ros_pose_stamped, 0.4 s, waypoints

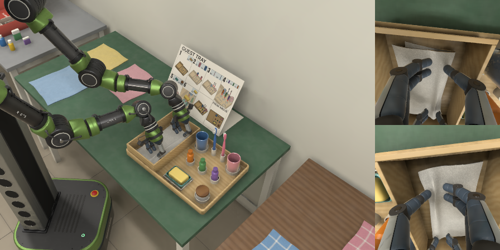R 567 8 48, 0 0 -100, -76 65 0, 23, tips 0 -21 145, 12 19 146, -12 19 147. L 677 138 48, 1 0 -100, 77 -64 1, 22, tips 0 20 145, 12 -19 147, -12 -19 147. Base. Camera 764 -1028 1312, -3 69 -72, 100 5 0
right_pose: {position: {x: 0.5675, y: 0.0083, z: 0.0479}, orientation: {x: 0.420, y: -0.908, z: -0.002, w: 0.002}}
right_gripper: {position: 0.0225}
right_thumb: {thumb_x: 0.0000, thumb_y: -0.0206, thumb_z: 0.1454}
right_index: {index_x: 0.0115, index_y: 0.0188, index_z: 0.1464}
right_middle: {middle_x: -0.0115, middle_y: 0.0191, middle_z: 0.1468}
left_pose: {position: {x: 0.6774, y: 0.1376, z: 0.0478}, orientation: {x: 0.905, y: 0.424, z: 0.002, w: 0.004}}
left_gripper: {position: 0.0222}
left_thumb: {thumb_x: 0.0000, thumb_y: 0.0203, thumb_z: 0.1454}
left_index: {index_x: 0.0115, index_y: -0.0188, index_z: 0.1467}
left_middle: {middle_x: -0.0115, middle_y: -0.0193, middle_z: 0.1466}
base: {forward: 0.0000, left: 0.0000, turn_left: 0.000}

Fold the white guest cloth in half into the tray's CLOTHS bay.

right_pose: {position: {x: 0.5698, y: 0.0061, z: 0.0633}, orientation: {x: 0.420, y: -0.908, z: -0.002, w: 0.002}}
right_gripper: {position: 0.0311}
right_thumb: {thumb_x: 0.0000, thumb_y: -0.0250, thumb_z: 0.1453}
right_index: {index_x: 0.0115, index_y: 0.0239, index_z: 0.1464}
right_middle: {middle_x: -0.0115, middle_y: 0.0242, middle_z: 0.1468}
left_pose: {position: {x: 0.6806, y: 0.1355, z: 0.0639}, orientation: {x: 0.905, y: 0.424, z: 0.002, w: 0.004}}
left_gripper: {position: 0.0319}
left_thumb: {thumb_x: 0.0000, thumb_y: 0.0254, thumb_z: 0.1455}
left_index: {index_x: 0.0115, index_y: -0.0247, index_z: 0.1467}
left_middle: {middle_x: -0.0115, middle_y: -0.0243, middle_z: 0.1465}
base: {forward: 0.0001, left: 0.0000, turn_left: 0.000}
